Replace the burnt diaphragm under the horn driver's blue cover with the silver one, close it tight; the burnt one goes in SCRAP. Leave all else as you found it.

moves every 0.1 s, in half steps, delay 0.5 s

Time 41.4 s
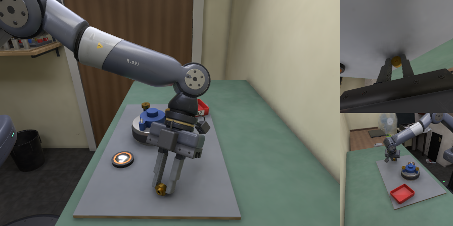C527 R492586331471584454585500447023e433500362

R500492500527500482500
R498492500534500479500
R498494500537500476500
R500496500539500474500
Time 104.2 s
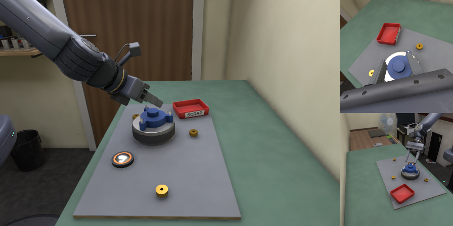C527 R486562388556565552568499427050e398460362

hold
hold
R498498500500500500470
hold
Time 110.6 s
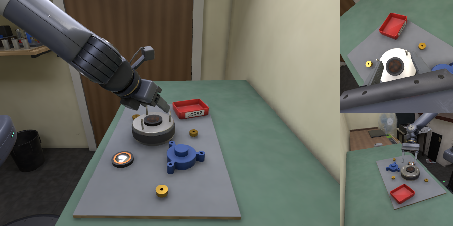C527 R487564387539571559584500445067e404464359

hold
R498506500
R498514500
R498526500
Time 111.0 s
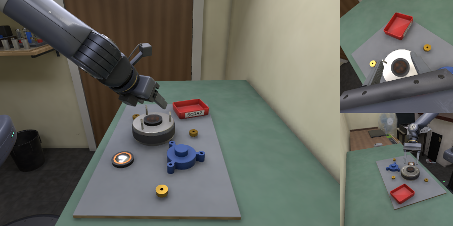C527 R485564389537571560585500447067e403463360

R498534500
R498536500
R500532500
R498524500
R498514500
R498506500
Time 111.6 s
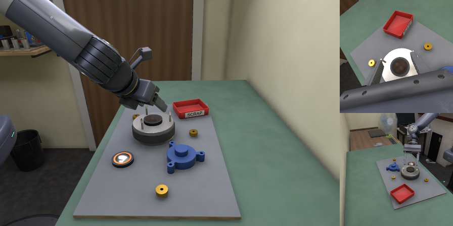C527 R485567389537571560585500447067e405465360

hold
hold
R499500498500500500497
hold
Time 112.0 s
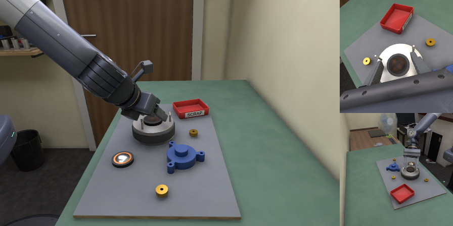C527 R485574389537571560585500447067e409468360

R498498500500500500497
hold
R498498500500500500497
hold
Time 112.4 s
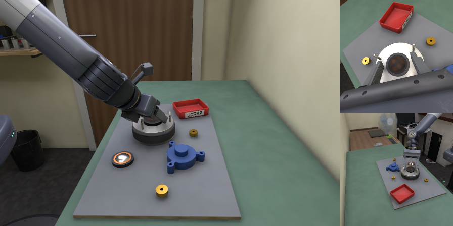C527 R485575389537571560585500447067e410468360

R500500500500500500497
hold
R498498500500500500497
hold
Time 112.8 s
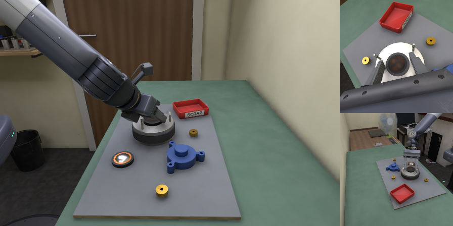C527 R485575389537571560585500447061e409468360

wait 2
R498496500
R498490500
R498482500
R500474500
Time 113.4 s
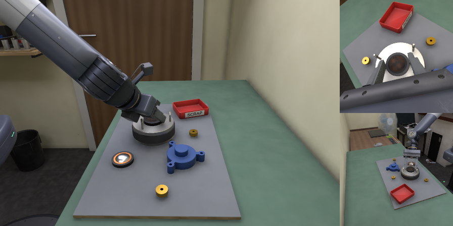C527 R485575389537571560585500447055e409468360

R500468500
R501466502
R507470512500496500500
R517480525498492500500
R531494540498486500500
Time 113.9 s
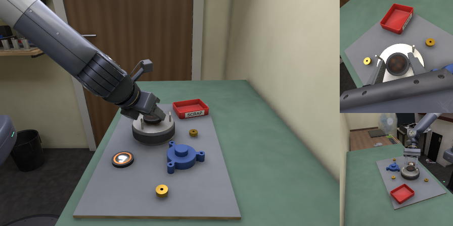C527 R485572389537571560585500447055e408467360

R543506553498480500500
R552516564500478502500
R557520569500476502500
R558522574500474500500
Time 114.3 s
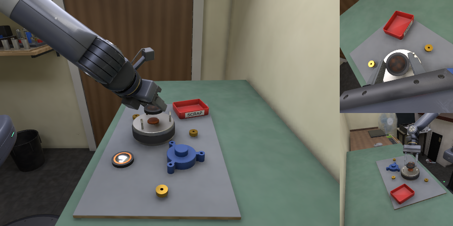C527 R487566391536571560586500449055e405465361

R556522573500474498500
R553520568502476499500
R552518564502478499500
R546514556502480499500
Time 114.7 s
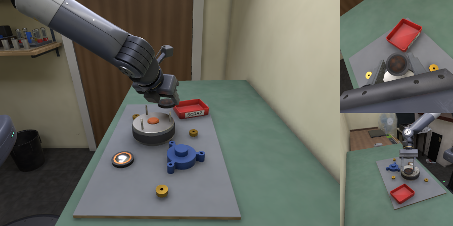C527 R497568403525572564593500463055e414472365

R535508543505484497500
R517504523
R505500505500498498500
hold
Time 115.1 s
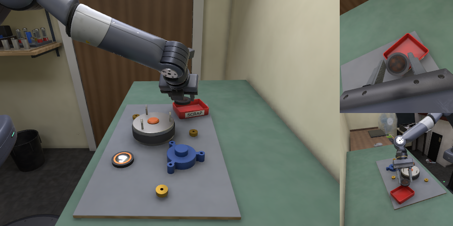C527 R510573419512572568598501481055e427488372

hold
R498504500
R498512500
R496524499
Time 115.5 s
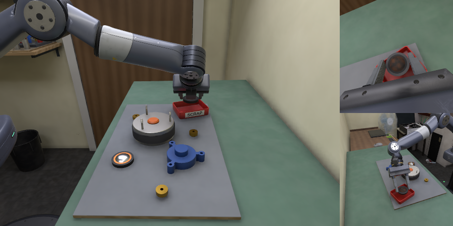C527 R516576427506571570600500491055e434503376

R496532499
R498532500
R498526500
R498518500
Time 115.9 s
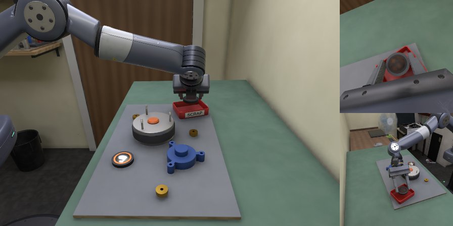C527 R516577427507571570600500491055e434504376

R499512498
hold
hold
R498500500
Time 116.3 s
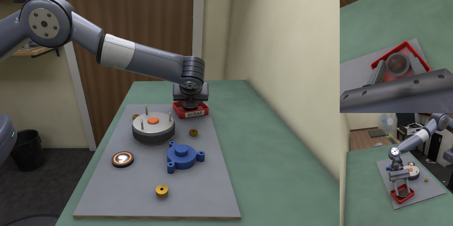C527 R516584427507571570600500491055e435508376

hold
R498500500500500500507
hold
hold
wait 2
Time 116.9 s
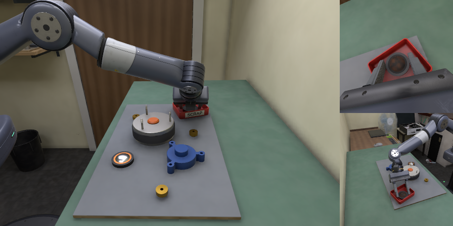C527 R516586427507571570600500491055e436509376

hold
R498492500
R498486500
R498474500
R498462500502500499510
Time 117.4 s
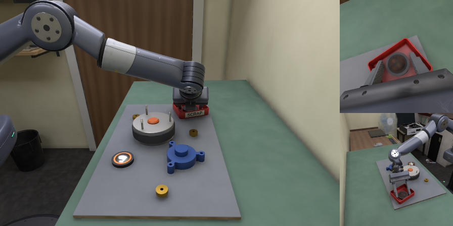C527 R516586427506571570600500491062e436509376

R497446497507502496500
R494436492512506495500
R485440478514510495500
R474450463517514496500
R459464447518520500500
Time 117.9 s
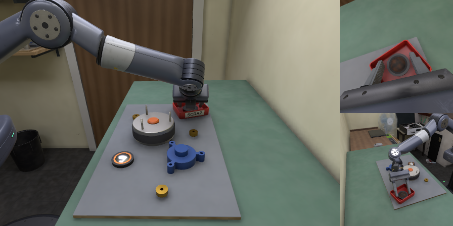C527 R516582427507571570600500491062e435506376

R448478432518526502500
R442488424516530504500
R441494422513532505500
R441496420509534504500
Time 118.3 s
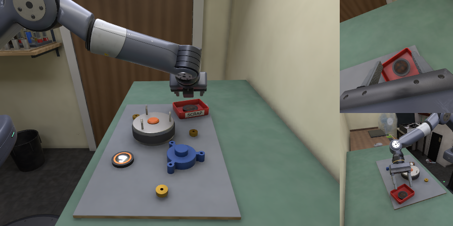C527 R514571425512565575599497486072e431497374

R442496418508534502500
R442496418504536501500
R440498416501538502500
R440498416500538502500
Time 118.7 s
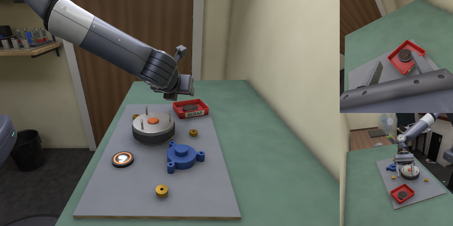C527 R504565411527555579595501467072e422481365

R440498416496538501500
R440498416494538501500
R442500418493536502500
R446510423491534504500
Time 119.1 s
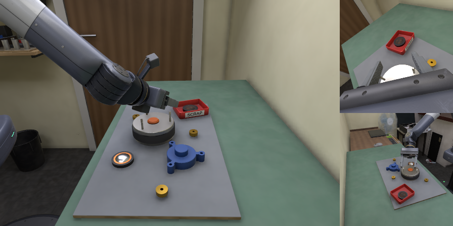C527 R492565393547551572582505443072e411470358

R458522436490530506500
R468540453492524508500
R480550473493518511500
R489554485493512511500
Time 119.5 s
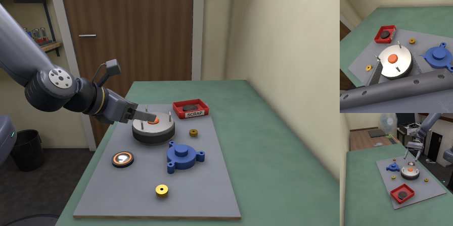C527 R479564375565553554562504422072e398461353

R495548495496506509500
R500528498497502505500
R500508500
hold
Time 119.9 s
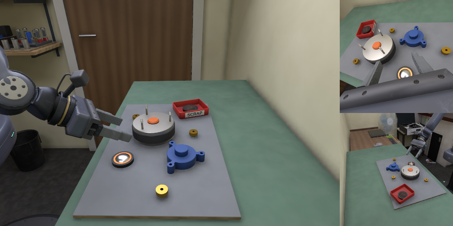C527 R468571360573559533541500409072e394459351

hold
R500506502
R501516502
R501524502
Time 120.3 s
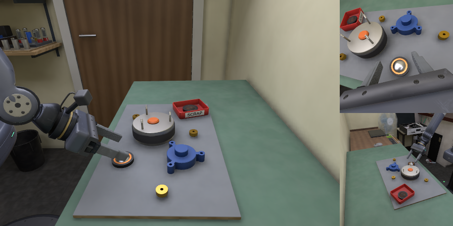C527 R468579358571564528537500407072e399462350

R500528502
R500524500
R498516500
R498508500
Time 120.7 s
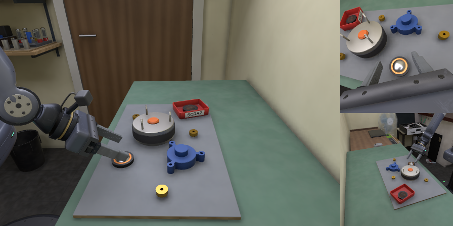C527 R467580359571564528537499407072e400463350

hold
hold
R500498500500500500497
hold
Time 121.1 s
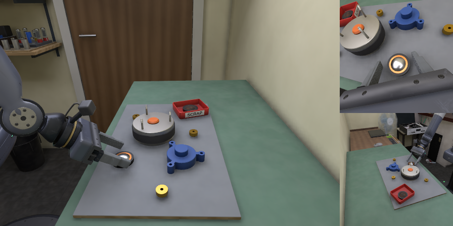C527 R468585359571564528537500407072e404466349

hold
R498500500500500500497
hold
R498500500500500500497
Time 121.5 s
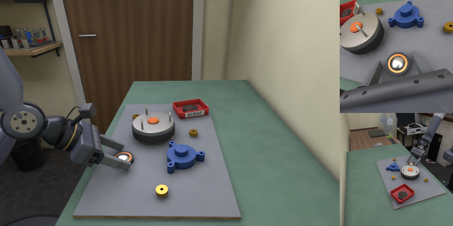C527 R468586359571564528537500407072e405467348

hold
R500498500500500500497
hold
R500498500500500500497
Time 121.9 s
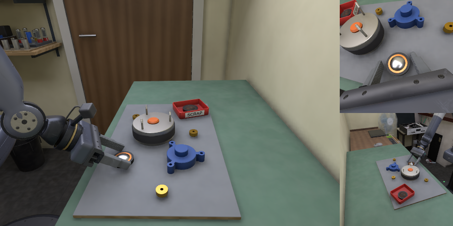C527 R468586359571564528537499407066e405467348

hold
R498500500500500500497
hold
R498500501500500500497
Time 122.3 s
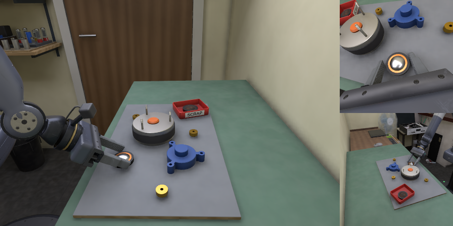C527 R468586359571564528537499407060e405467349

hold
hold
hold
hold
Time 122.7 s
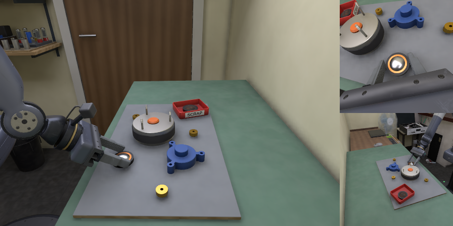C527 R468586359571564528537499407055e405467348

R500494500
R500488500
R498474500500498500500
R498460500500494502500
R498442501499486504500
R501430506499480504500
R506430516497476503500
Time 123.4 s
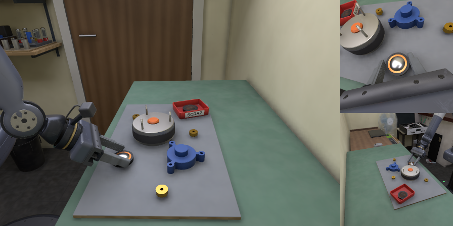C527 R468585359571564528537500407055e405466349

R513440530497470503500
R525454549500466502500
R537472567500466502500
R548484582502464500500
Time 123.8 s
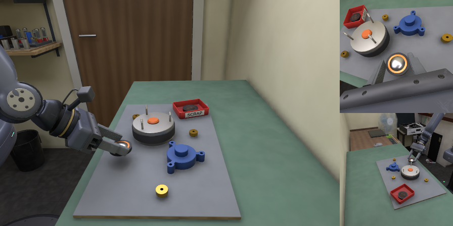C527 R467575359568566533544500410055e397461350

R553494587502464499500
R546506575503468497500
R536512562505472495500
R523522541505482495500
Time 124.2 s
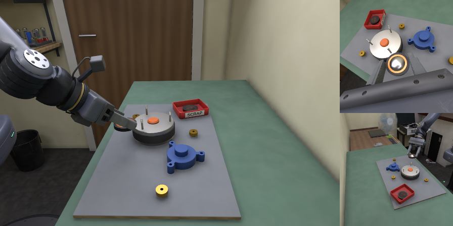C527 R472564367557568546563500422055e390456354

R513528522503490497500
R504526507
R500522500500498500500
R498512500
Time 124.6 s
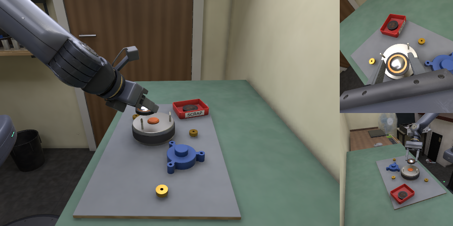C527 R482564385544566560581500441055e399461358

hold
hold
hold
R498502500
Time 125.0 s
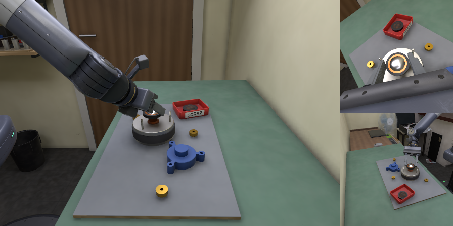C527 R485570389540565565585500447055e408467358

R499506498
R499510498
R500512500
R500512500
R498510500
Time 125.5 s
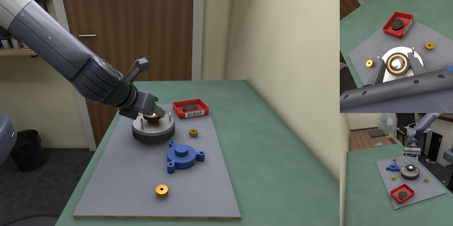C527 R485570389540565565585500447055e408467358

R498508500
R498506500
hold
hold
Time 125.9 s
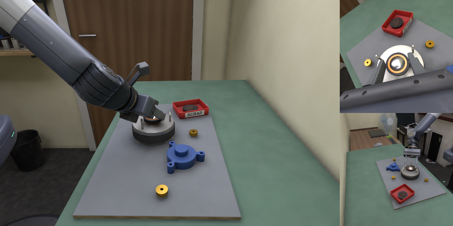C527 R485573389540565565585500447055e409468358

R498500500
hold
R498502500
hold
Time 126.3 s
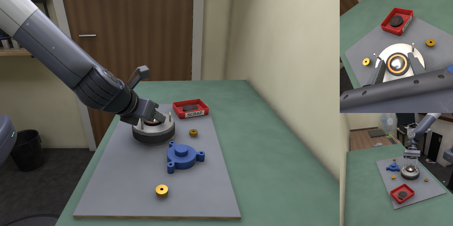C527 R485575389540565565585500447055e411470358

hold
R499502498500500500512
hold
hold
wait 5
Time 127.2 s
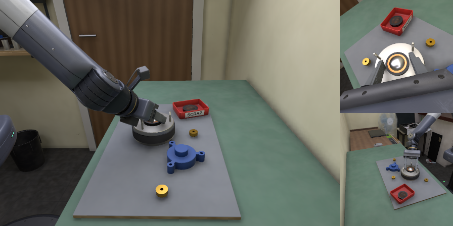C527 R485575389540565565585500447064e411470357

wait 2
R498492500
R498486500
R498478500
R500472498
R504470491500502500500
R511472480500506500497
R523482462500510500500
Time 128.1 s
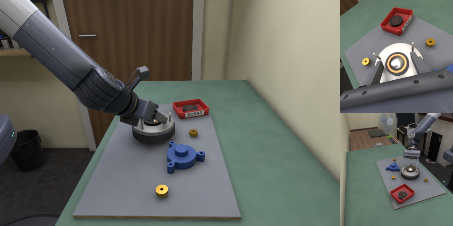C527 R485575389540565565585500447067e411470357

R534496446500514500497
R541510432500516500500
R545516422500518500497
R547520423500520500500
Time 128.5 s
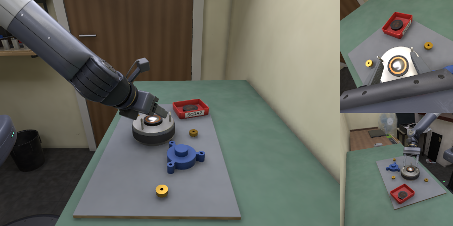C527 R486569388541565564584500446067e408467358

R544518428500518500497
R535514441500514498500
R528510453500510498497
R514504475
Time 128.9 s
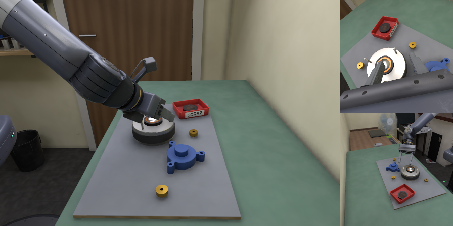C527 R494569375548565559578500437058e410470351

R504500491498502500500
hold
R498498501
hold
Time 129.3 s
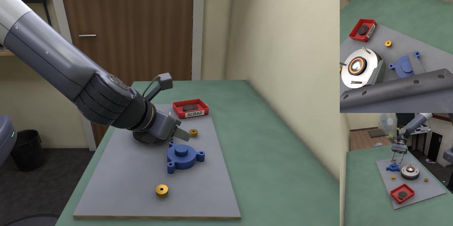C527 R503573360555564554570500429052e414476346

hold
R498506501500502500500
R498516501
R500524502500504500500
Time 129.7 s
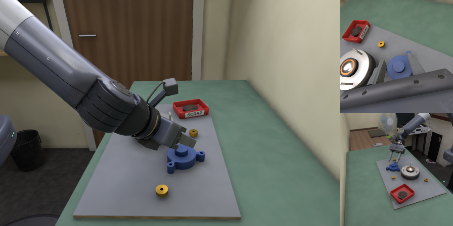C527 R505573358555565552569500427052e414476345

R500526500
R498522500
R498516500
hold
hold
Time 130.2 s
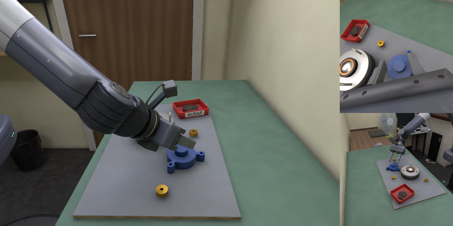C527 R505575358556565552568500427052e415477345

R498498500500500498468
hold
hold
hold
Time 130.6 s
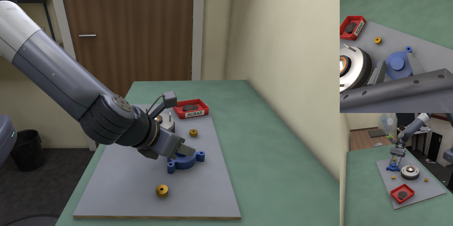C527 R505580358557565551567500426052e417479345

hold
hold
hold
hold
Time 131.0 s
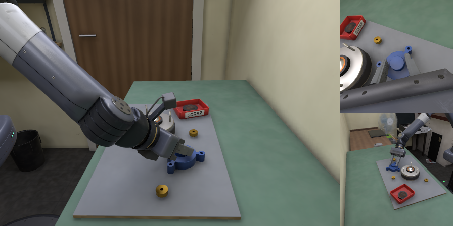C527 R505580358557564551567500426037e417480345

R498492500
R498486500
R498472500
R498458501
R497440503
R494428509
R485432521
